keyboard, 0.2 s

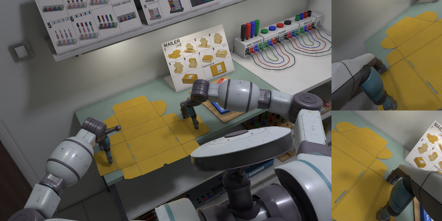R 15 1050 1150, 6 99 -13, -41 15 90, 99, tips 22 -2 153, 30 118 155, 6 118 154. L -402 1049 966, 6 99 -15, 40 -16 -90, 99, tips 21 2 153, 30 -117 155, 6 -118 155. Base. Camera 1879, -7 64 76, 99 11 0

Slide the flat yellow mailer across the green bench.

R> d17 s33 e1 x1 L> d13 r1 s25 e1 x1 index 0 -1 -1 middle 0 1 -1
